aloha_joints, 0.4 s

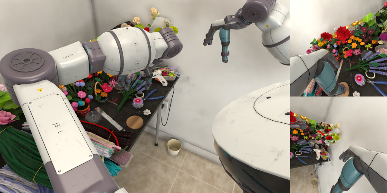R joints 106 54 -39 114 -118 101 -137, 736 -288 309, 0 0 -100, 100 0 0, 119, tips 21 -14 152, 30 130 154, 6 130 155. L joints 138 24 -99 101 77 -113 140, 752 56 175, 0 0 -100, -38 -93 0, 64, tips 22 -16 153, 30 -100 155, 6 -100 155. Torso joints 284. Camera 89 227 750, 70 -22 -68, -29 -96 1
[2.411, 0.418, -1.733, 1.755, 1.348, -1.971, 2.435, 0.54, 0.022, -0.016, 0.153, 0.030, -0.100, 0.155, 0.006, -0.100, 0.155, 1.846, 0.944, -0.688, 1.997, -2.055, 1.762, -2.385, 1.00, 0.021, -0.014, 0.152, 0.030, 0.130, 0.154, 0.006, 0.130, 0.155, 0.284]

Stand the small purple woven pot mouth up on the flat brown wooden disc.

[2.460, 0.263, -1.943, 1.507, 1.553, -1.864, 2.644, 0.54, 0.022, -0.015, 0.153, 0.030, -0.099, 0.155, 0.006, -0.100, 0.154, 1.849, 0.944, -0.687, 2.000, -2.052, 1.764, -2.384, 1.00, 0.021, -0.014, 0.152, 0.030, 0.130, 0.154, 0.006, 0.130, 0.155, 0.282]
